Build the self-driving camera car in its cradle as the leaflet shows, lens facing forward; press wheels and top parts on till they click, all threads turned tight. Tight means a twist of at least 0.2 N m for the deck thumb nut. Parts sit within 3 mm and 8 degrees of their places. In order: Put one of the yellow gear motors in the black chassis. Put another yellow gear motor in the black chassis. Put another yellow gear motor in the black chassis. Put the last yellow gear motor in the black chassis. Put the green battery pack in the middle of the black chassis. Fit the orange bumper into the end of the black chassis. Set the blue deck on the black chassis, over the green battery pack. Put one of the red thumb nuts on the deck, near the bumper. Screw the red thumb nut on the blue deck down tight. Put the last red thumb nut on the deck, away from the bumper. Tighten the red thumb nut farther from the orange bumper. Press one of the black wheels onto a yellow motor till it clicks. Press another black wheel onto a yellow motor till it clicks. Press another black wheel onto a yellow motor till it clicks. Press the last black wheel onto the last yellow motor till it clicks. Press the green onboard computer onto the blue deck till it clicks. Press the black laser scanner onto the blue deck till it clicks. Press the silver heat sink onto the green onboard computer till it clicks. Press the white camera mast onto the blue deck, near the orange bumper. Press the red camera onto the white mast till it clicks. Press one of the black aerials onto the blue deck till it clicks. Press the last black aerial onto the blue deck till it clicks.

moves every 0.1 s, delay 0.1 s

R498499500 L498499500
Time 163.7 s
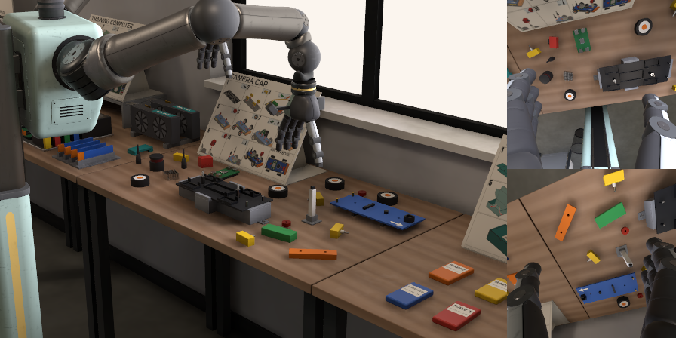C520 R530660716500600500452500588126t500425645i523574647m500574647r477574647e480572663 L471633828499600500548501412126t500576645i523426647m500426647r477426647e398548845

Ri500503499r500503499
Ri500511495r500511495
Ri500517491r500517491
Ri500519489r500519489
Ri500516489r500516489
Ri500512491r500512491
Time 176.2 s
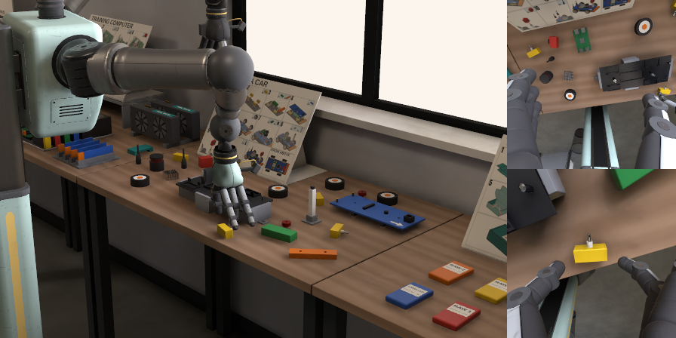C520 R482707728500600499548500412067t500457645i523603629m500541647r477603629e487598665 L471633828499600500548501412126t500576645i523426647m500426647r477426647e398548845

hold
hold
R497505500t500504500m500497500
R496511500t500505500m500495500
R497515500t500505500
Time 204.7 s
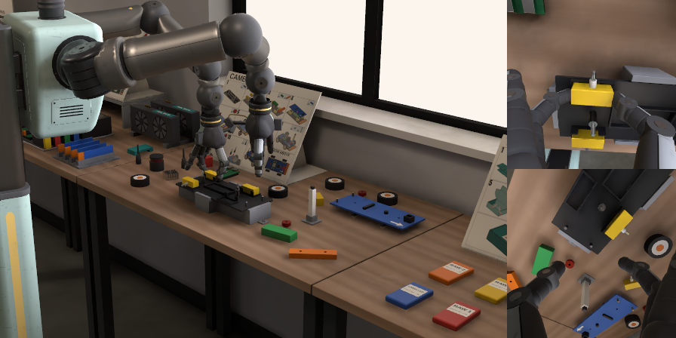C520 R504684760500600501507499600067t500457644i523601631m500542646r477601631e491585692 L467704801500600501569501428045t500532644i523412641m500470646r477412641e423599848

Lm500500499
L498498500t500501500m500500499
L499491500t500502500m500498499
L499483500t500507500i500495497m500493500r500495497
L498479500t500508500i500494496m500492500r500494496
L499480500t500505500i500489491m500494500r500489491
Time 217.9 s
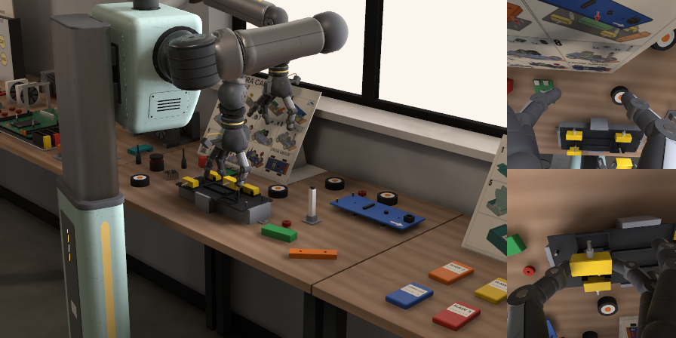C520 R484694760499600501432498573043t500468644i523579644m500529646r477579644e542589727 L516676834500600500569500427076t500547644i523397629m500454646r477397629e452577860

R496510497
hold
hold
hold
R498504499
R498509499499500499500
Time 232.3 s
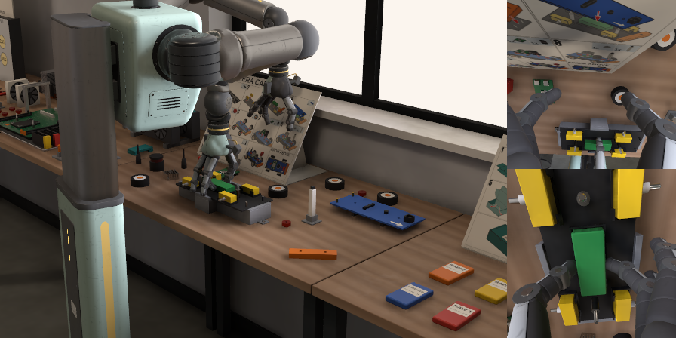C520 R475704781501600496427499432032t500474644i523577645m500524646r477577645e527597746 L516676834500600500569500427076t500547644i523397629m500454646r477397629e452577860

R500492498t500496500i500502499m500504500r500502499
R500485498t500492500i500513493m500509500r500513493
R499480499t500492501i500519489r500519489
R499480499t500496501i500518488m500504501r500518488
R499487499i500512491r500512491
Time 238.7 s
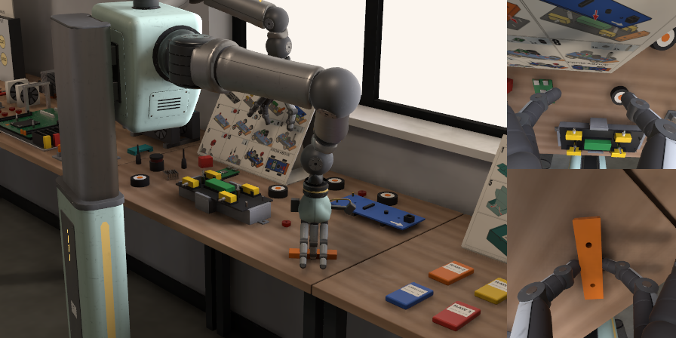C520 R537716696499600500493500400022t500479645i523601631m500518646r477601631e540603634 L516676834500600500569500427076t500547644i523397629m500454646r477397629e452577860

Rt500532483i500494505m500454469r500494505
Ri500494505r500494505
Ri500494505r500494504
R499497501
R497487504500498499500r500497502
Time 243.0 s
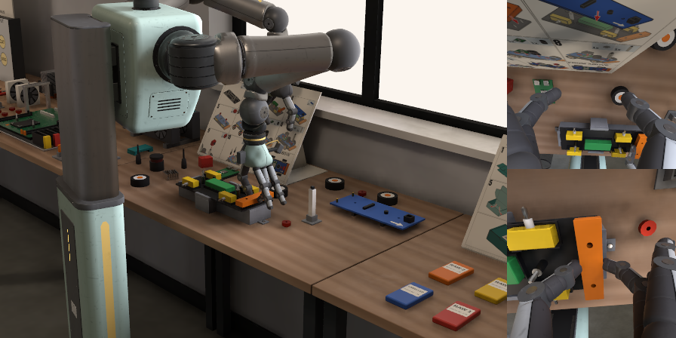C520 R501703755502600497569497428021t500480644i523584643m500519646r477581644e548598715 L516676834500600500569500427076t500547644i523397629m500454646r477397629e452578860

hold
R499501499
hold
R500501499
Rt500524489i500504498m500462479
Rt500508497i500501499m500486495
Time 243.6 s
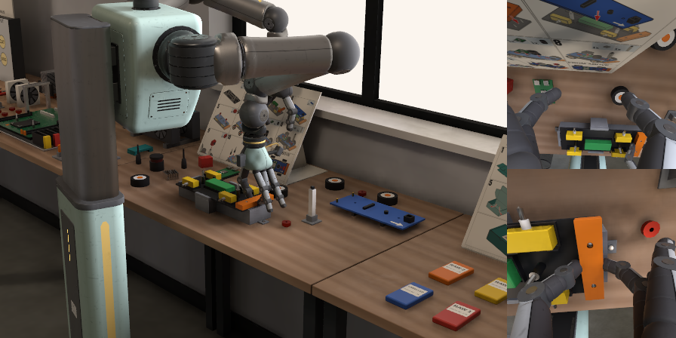C520 R501705755502600497569497428021t500480644i523584643m500519646r477581644e548599715 L516676834500600500569500427076t500547644i523397629m500454646r477397629e452578860

R500501499500501500500t500499500i500499500m500500501
R499500499m500500499
Rt500499500m500500499
Ri500501500m500500499
R500499499t500497500i500504498m500503500r500504498
R500492499t500491501i500508495m500507500r500510494
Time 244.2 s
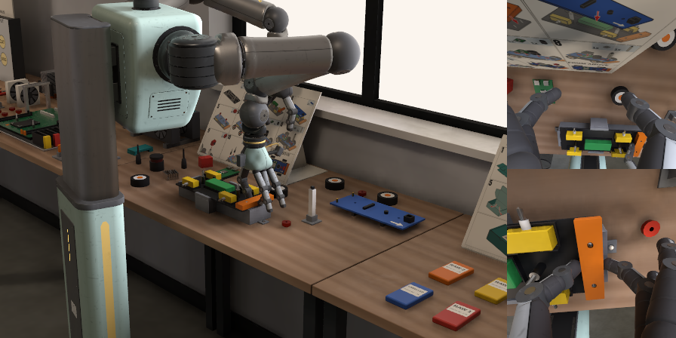C520 R501705755501600497569497427026t500479644i523584643m500522646r477581644e548599715 L516676834500600500569500427076t500547644i523397629m500454646r477397629e452578860

R500484499t500490501i500508495r500513492
R499480499t500493501i500512491m500504500r500512492
R499480499t500498500m500501500r500511492
R499487499i500507495r500509493
Ri500505495r500506495
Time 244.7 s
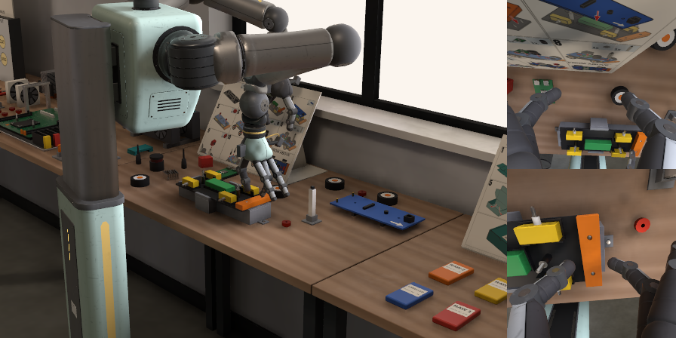C520 R501697755501600498569497427041t500470645i523597634m500528646r477596635e549594714 L516676834500600500569500427076t500547644i523397629m500454646r477397629e452578860

Rr500503497
Ri500504496
R501498499500501500500t500498500i500502498m500502500r500501498
R508489499500505500500t500494500m500506500
R517481500500510499500t500491500m500509500r500502498e503476487
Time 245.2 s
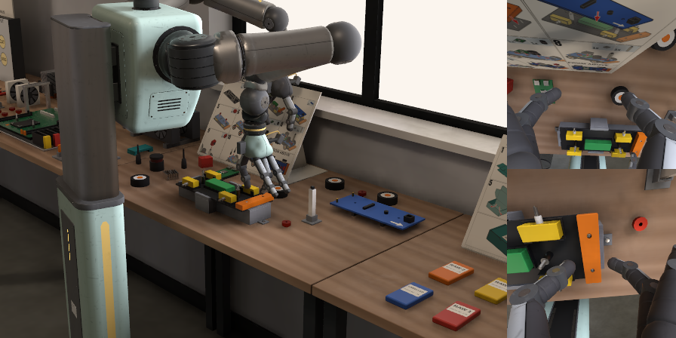C520 R501696755501600497568497427041t500470644i523598633m500528646r477599632e549593714 L516676834500600500569500427076t500547644i523397629m500454646r477397629e452578860

R532479500500518499500t500489500i500502498m500511500e503468479
R543481500501524500500t500488500m500512500r500502498e505477469
R550484500501527500500t500487500m500512500
R550487500501527500500t500487500m500512500
R550489501501528499500t500487500m500511500r500502498
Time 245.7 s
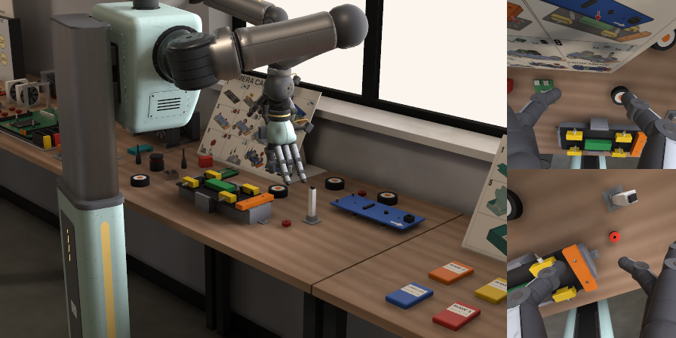C520 R519687756501600498538497408070t500456645i523596635m500544647r477597634e551582701 L516676834500600500569500427076t500547644i523397629m500454646r477397629e452577860

R550492501501528499500t500488500m500511500
R549497501500527500500t500488500m500511500
R549502501500527500500t500487500m500512500r500504496
R549507501501527499500t500488500m500511499
R549511500501528499500m500508500
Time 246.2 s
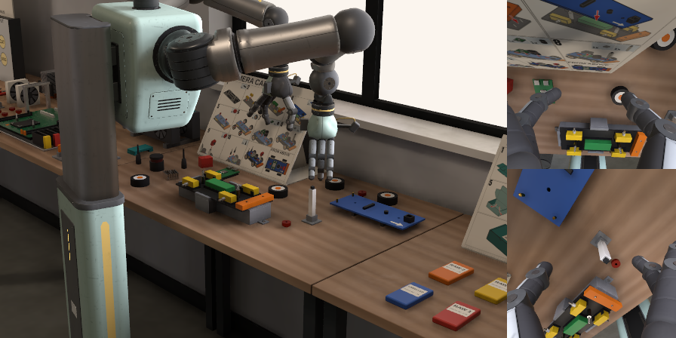C520 R547684757500600498486498401105t500438645i523596635m500561647r477595636e553583691 L516676834500600500569500427076t500547644i523397629m500454646r477397629e452577860

R548513500501527499500t500495500m500504500e501511506
R548515501501526499500
R543517501500524499500
R536520500500521499500
R525524501501514499500
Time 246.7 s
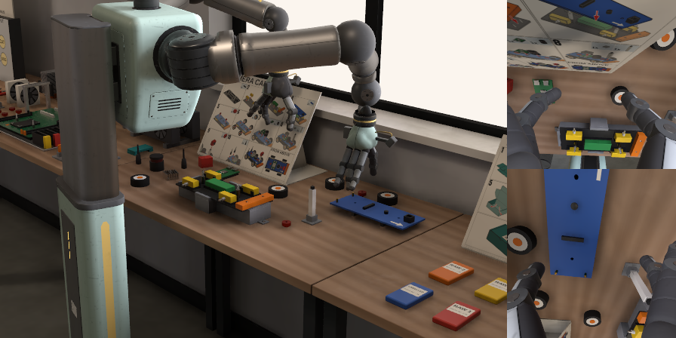C520 R574692758500600499440499420122t500430645i523596635m500569647r477595636e554590693 L516676834500600500569500427076t500547644i523397629m500454646r477397629e452577860

R515527500501509499500
R506526500
R501521500
R498511499
R498503499500500500500
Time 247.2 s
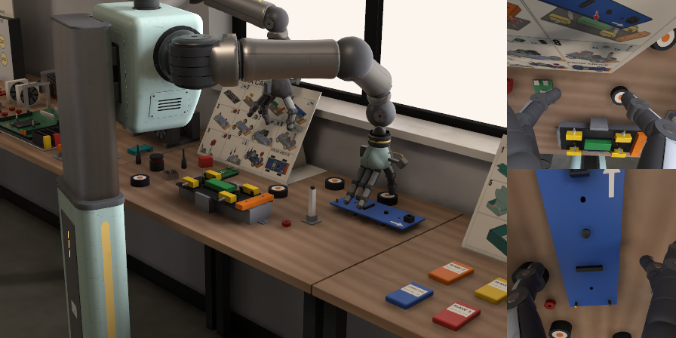C520 R582706758500600500428500430122t500429645i523596635m500569647r477595636e553600698 L516676834500600500569500427076t500547644i523397629m500454646r477397629e452577860

hold
hold
Ri500509493r500509492
Rt500499500i500505496m500501500r500505496
Rt500498500i500495503m500502500r500496503
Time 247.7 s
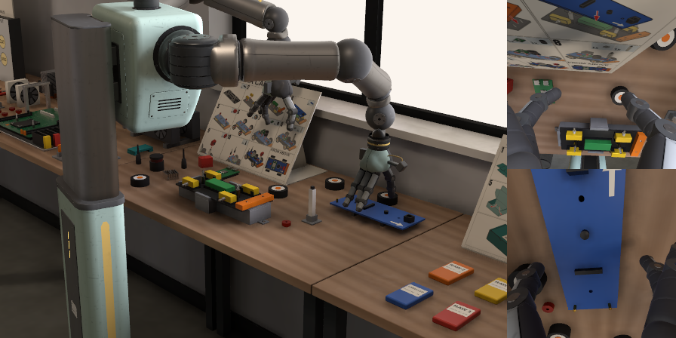C520 R582707758500600500428500430122t500429645i523598633m500569647r477598634e553600698 L516676834500600500569500427076t500547644i523397629m500454646r477397629e452577860

Rt500496500i500482511m500504500r500483511
Rt500496500i500477513m500504500r500482511
Ri500483509r500483509
Rr500489504
hold
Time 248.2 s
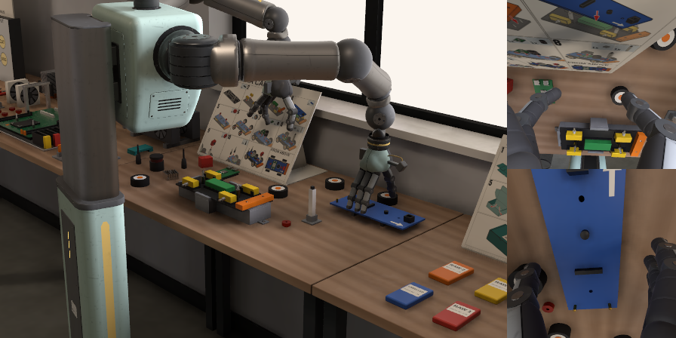C520 R582707758500600500428500430126t500424645i523577646m500574647r477578645e553600698 L516676834500600500569500427076t500547644i523397629m500454646r477397629e452577860

hold
R501503499t500502500i500497500m500498500r500498500
R503507499t500506500i500494500m500495500r500495500
R503508500t500509500i500492500m500492500r500492500
R503508499501501499500t500510500i500491500m500490500r500490500
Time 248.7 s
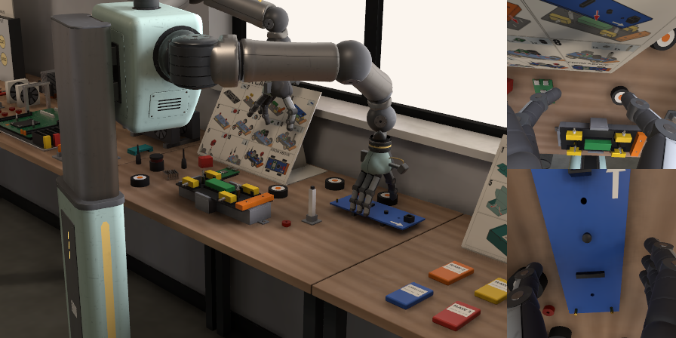C520 R583709758500600500428500430124t500428645i523570647m500570647r477570647e553601699 L516676834500600500569500427076t500547644i523397629m500454646r477397629e452577860

R501507499t500510500i500490500m500490500r500490500
R500506499t500508500i500489500m500490500r500490500
R499505500t500506500i500496500m500496500r500495500
R499505499t500506500i500496500m500496500r500495500
R499504499t500502500i500499500m500499500r500498500
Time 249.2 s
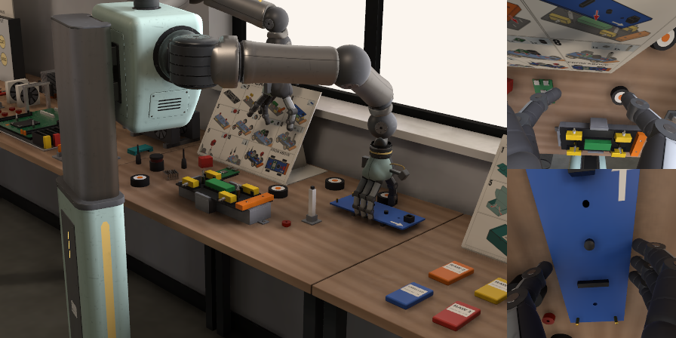C520 R584713758501600501428501431099t500441646i523557647m500557647r477557646e553604700 L516676834500600500569500427076t500547644i523397629m500454646r477397629e452577860

R499503499t500509502i500492501m500493501r500492501
R499502500t500524502i500485501m500486501r500484501
Rt500535499i500481500m500481500r500479500
Rr500481500
Rt500535496i500479499m500480499r500478499
R499499499t500530498i500482500m500483500r500481500
R499489499t500526499i500484500m500485500r500483500
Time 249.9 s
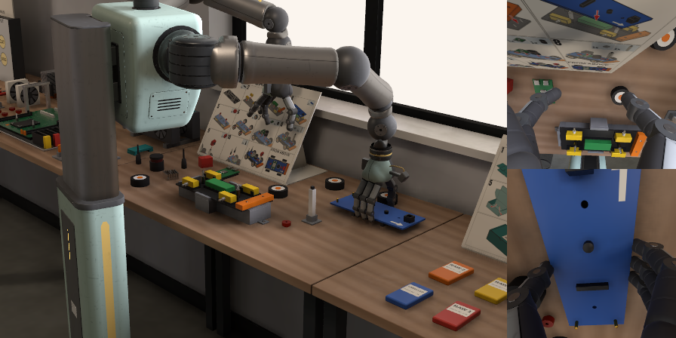C520 R584714758501600501428501431094t500443646i523554647m500554647r477554646e553605700 L516676834500600500569500427076t500547644i523397629m500454646r477397629e452577860

R497476500t500522500i500488500m500488500r500487500
R491462501t500517500i500491500m500491500r500489500
R483454501t500513500i500493500m500494500r500492500
R471457503t500510501i500495500m500496500r500494500
R460465504t500507501i500497500m500497500r500495500
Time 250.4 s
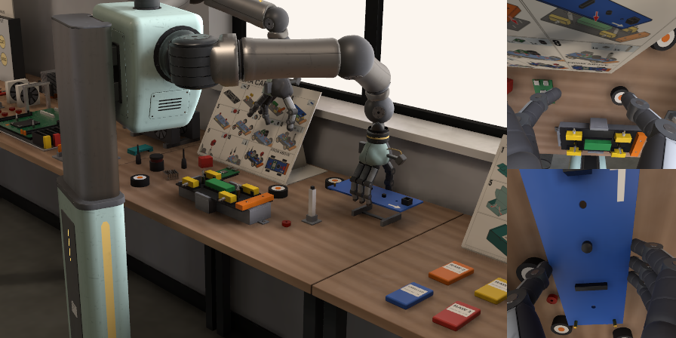C520 R580700759501600501428501431095t500440645i523553647m500553647r477553646e554596695 L516676834500600500569500427076t500547644i523397629m500454646r477397629e452577860

R453476505t500505501m500497500r500496500e499483498
R449484506t500504501i500498501m500498501e498484504
R448488506499499501500i500498500m500498500e498490507
R448488506e497488511
R447488506t500508501i500496500m500497500r500496501e496484514
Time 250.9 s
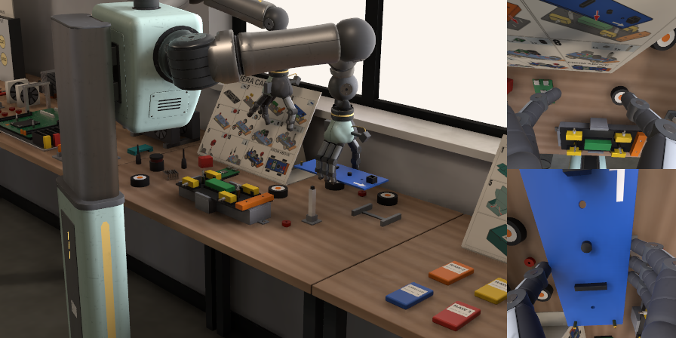C520 R555687762501600501428501431097t500439645i523554647m500554647r477553646e553587693 L516676834500600500569500427076t500547644i523397629m500454646r477397629e452578860

R447489506t500510501e496488516
R446492506t500511501i500495501m500495501r500493501e496496519
R448494506i500495500m500495500e495498522
R447498506t500511501i500494500r500493500e491491529
R448501506e490491531
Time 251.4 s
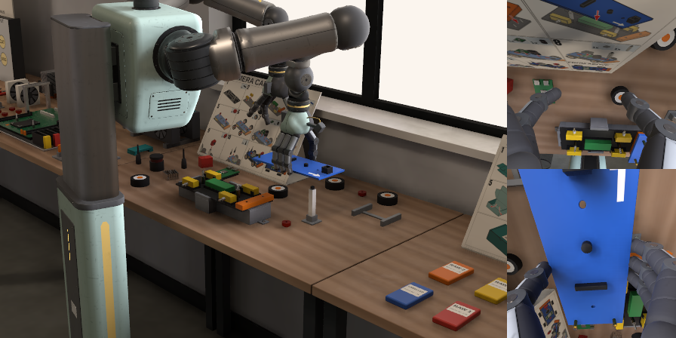C520 R526683765501600500428501430096t500440645i523553647m500553647r477553647e551582702 L516676834500600500569500427076t500547644i523397629m500454646r477397629e452578860

R447503505e489499533
R447505505t500509500
R447507506i500495500r500494500
R448507506t500507500i500496500r500495500
R449507505500500501500t500506501m500497500
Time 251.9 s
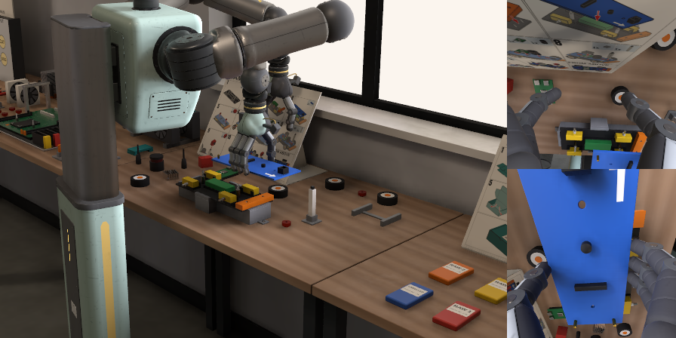C520 R498685769501600500428501430096t500439644i523553646m500553646r477553646e544582722 L516676834500600500569500427076t500547644i523397629m500454646r477397629e452578860

R450507505t500505501r500496500
R454508505i500497500
R460510504t500505501m500498500
R474513502t500505501
R487515500t500504501i500498500r500497500e490511511
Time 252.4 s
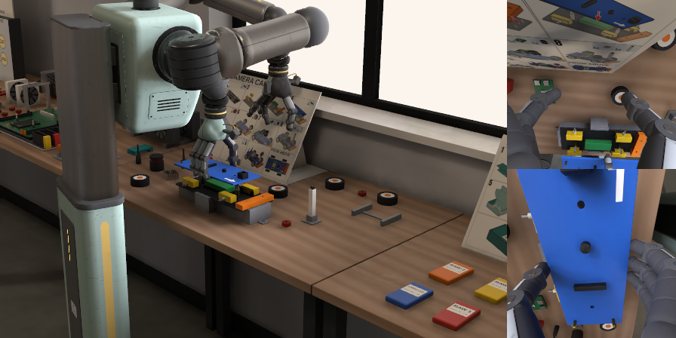C520 R472690772500600500428500430097t500438644i523552646m500553646r477552646e531589742 L516676834500600500569500427076t500547644i523397629m500454646r477397629e452578860

R495510498e497505504
hold
hold
R499499499
R500499500
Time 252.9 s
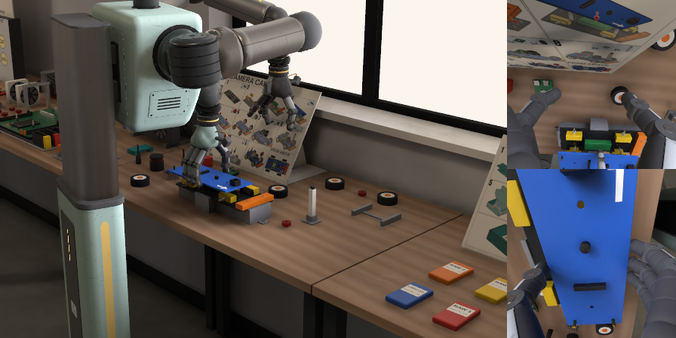C520 R468695772500600500428500430097t500438644i523552646m500552646r477552646e528592745 L516676834500600500569500427076t500547644i523397629m500454646r477397629e452577860

R506499506
R513500512
R516501514501501501500t500504501
R515501512
R509502507
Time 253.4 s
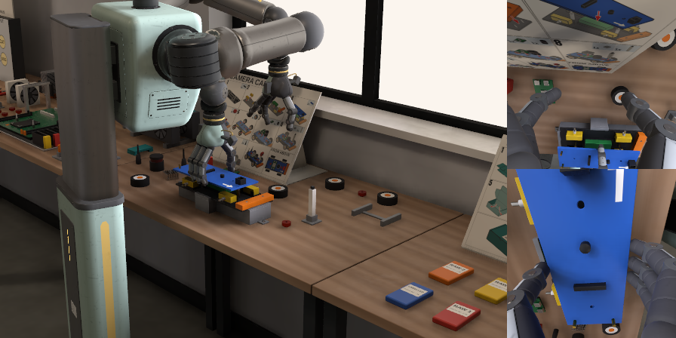C520 R473695777499600500428500431097t500438644i523552646m500552646r477552646e530592743 L516676834500600500569500427076t500547644i523397629m500454646r477397629e452577860

R503504503
R499504500
R499504499
hold
hold
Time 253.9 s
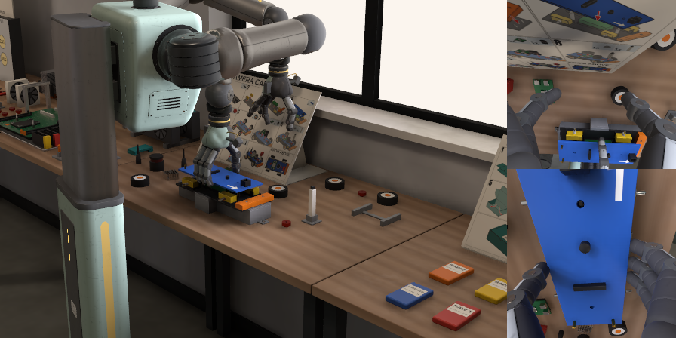C520 R475698779499600501428500431097t500437644i523552646m500552646r477552646e531593743 L516676834500600500569500427076t500547644i523397629m500454646r477397629e452577860

hold
R500502499
R500505499
R499507499
R499507498
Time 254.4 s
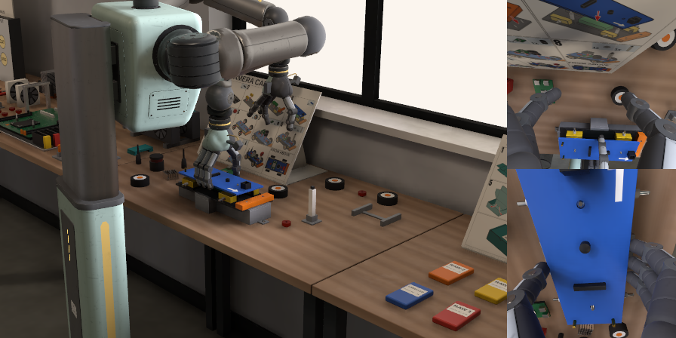C520 R476700779499600501428500431097t500437644i523552646m500552646r477552646e530594743 L516676834500600500569500427076t500547644i523397629m500454646r477397629e452577860

R499504498
hold
hold
Rt500502500i500499500m500499500r500499500
R499500499500501500500t500501500i500501500m500501500r500501500
Rt500499500
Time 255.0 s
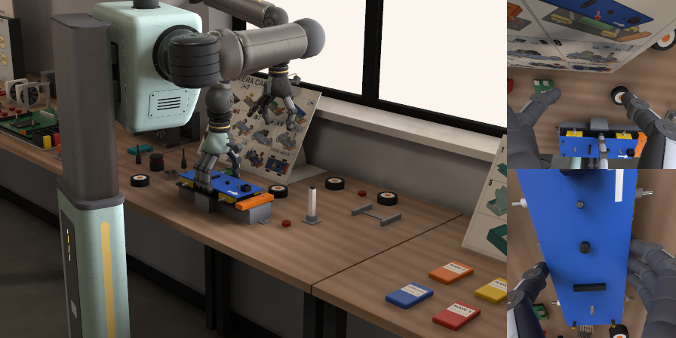C520 R475701779499600501428500431098t500437644i523552646m500552646r477552646e530596743 L516676834500600500569500427076t500547644i523397629m500454646r477397629e452577860

R500499499500500500500i500501500m500501500r500501500
Rt500499500i500502500m500501500r500501500
R500497499t500499500m500502500r500502500
R499491498t500496500i500505500m500506500r500505500
R499484498t500495500i500510500m500510500r500510500
R500480499t500494500i500512500m500511500r500512500
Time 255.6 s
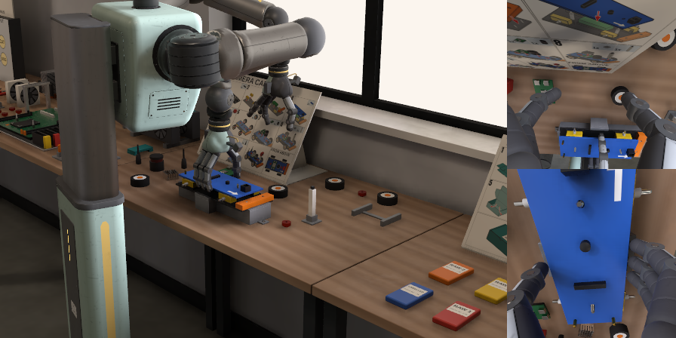C520 R475700779499600501427500431103t500435644i523555646m500555646r477555646e530595743 L516676834500600500569500427076t500547644i523397629m500454646r477397629e452577860

R501480499t500495500i500510500m500509500r500510500
R500488498t500498501
Rt500501501
hold
hold
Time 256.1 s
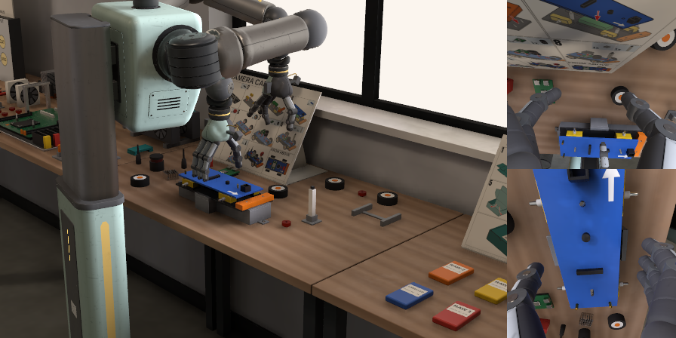C520 R475693779499600501427500431120t500430645i523569646m500568646r477568646e531590742 L516676834500600500569500427076t500547644i523397629m500454646r477397629e452577860

R499499499
Rt500499500i500505499m500501500r500505499
Rt500497500i500517494m500503500r500513496
Rt500495500i500523490m500505500r500526489
Ri500522489m500505500r500524488
Rt500497500i500516490r500517489
Rr500510492
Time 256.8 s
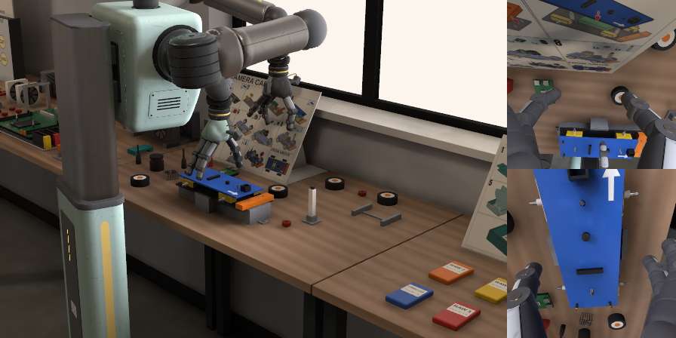C520 R475692779499600501427500431126t500426645i523591638m500573646r477592637e531590742 L516676834500600500569500427076t500547644i523397629m500454646r477397629e452577860

Ri500507495r500507495
Rr500503498
R501498498t500502500i500503498m500497500r500502499 L500498498
R507492492t500506500m500494500 L505490493501500499500
R516486485500499500500t500509500m500491500 L511483485502501498500
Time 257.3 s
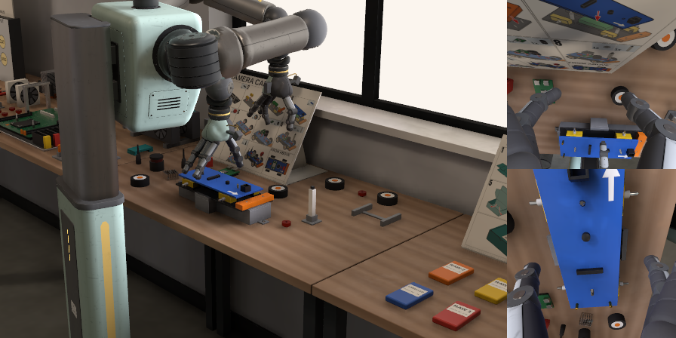C520 R476692779499600501427500431126t500425645i523603629m500573646r477602629e531590742 L516676834500600500569500427076t500547644i523397629m500454646r477397629e452577860

R528488475500498501500t500510500m500490500 L522489473503502496500
R536495467499496501500t500510500m500490500e527490459 L531500465504502495500
R541502464499496500500t500509500m500490500e525493456 L536508461504503494500
R540506465499496500500t500507500m500489500e523498455 L535511461504503494500
R539510466499496500500t500506499m500489500e521503454 L534512463504503493500
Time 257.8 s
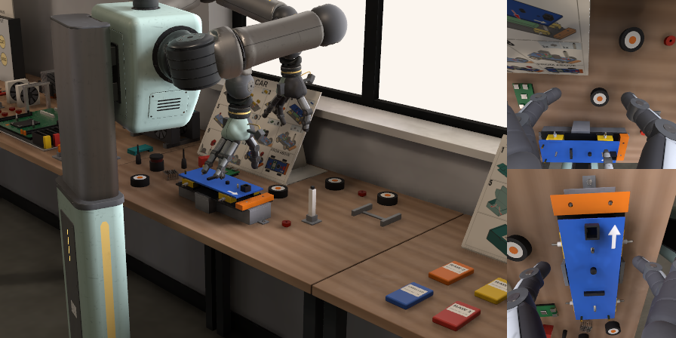C520 R492689766499600500431499428102t500438645i523602630m500558647r477603629e543585724 L530674820508600505566499425076t500547644i523397629m500454646r477397629e464576851

R537514467499497500500t500506499m500489500e517506456 L535511466505503492500
R535518468499497500500t500507499m500489500e515507456 L538511473508504489500
R534520469499497500500t500508500m500489500 L541511484511506485500
R530522474499497500500t500509500m500488500 L536511503515508482500
R524523479499498500500t500509500m500488500 L527514520517508481500
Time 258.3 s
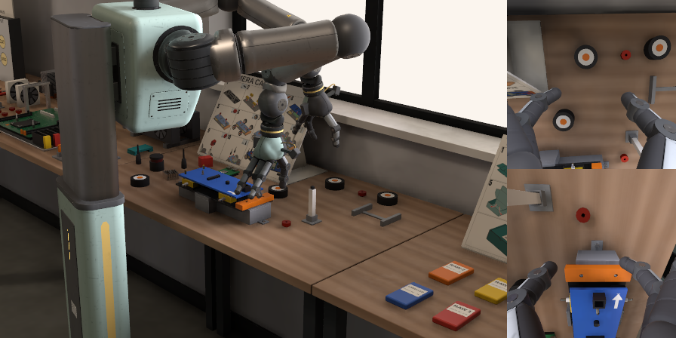C520 R513697748498600498436497424076t500448645i523602630m500541647r477603629e552588700 L551681805526595517560498420076t500547644i523397629m500454646r477397629e481580835

R513522489t500509500m500495500 L512527525516507482500
R504519497t500509500m500495500 L499541521514506484500
R499512500t500509500 L492545515512505487500e503538504
Rt500510500 L491542510509504490500e497544509
Rt500503500m500494499 L492535506506502494500e494543511
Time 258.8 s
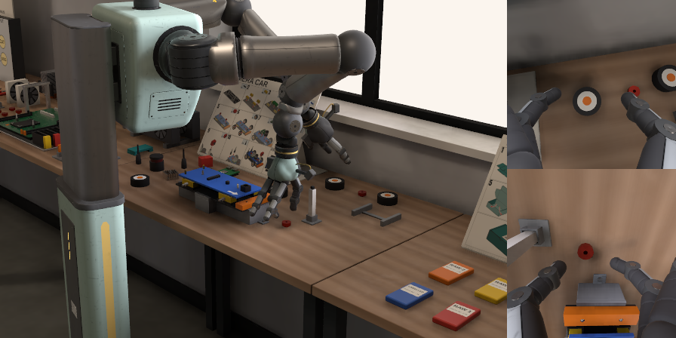C520 R520708742498600497437496422053t500460645i523602630m500531647r477603629e554595693 L558697815554576535549505413076t500547644i523397629m500454646r477397629e483592834

R499499500500499500500t500513498i500498501m500478494r500497502 L494525504503501497500
Rt500502500i500501499m500501500r500499500 L496512502
Rt500501500m500505501r500501499 L498503501
Rt500500501m500511503
hold
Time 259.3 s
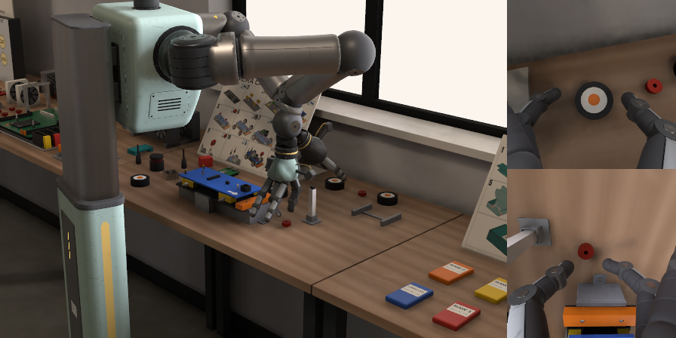C520 R520708742498600497438496422038t500468645i523600631m500524646r477601630e554595693 L557708816560571538548507412076t500547644i523397629m500454646r477397629e482604836

Rt500501500
hold
hold
R498499501
hold
hold
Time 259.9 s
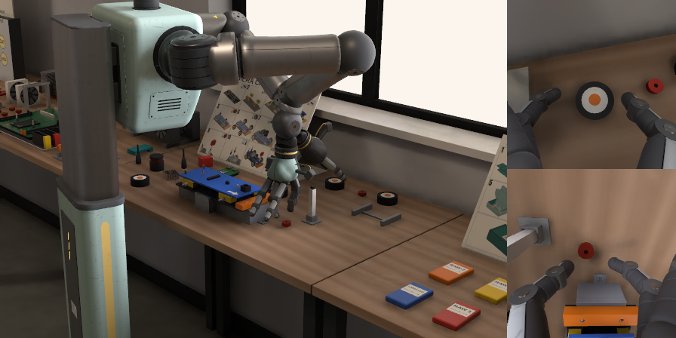C520 R520708743498600497438496422042t500469645i523601630m500529647r477603629e554595693 L557708817560571538548507412076t500547644i523397629m500454646r477397629e481604836

hold
R503507500
R507515500
R506518500
R501515500
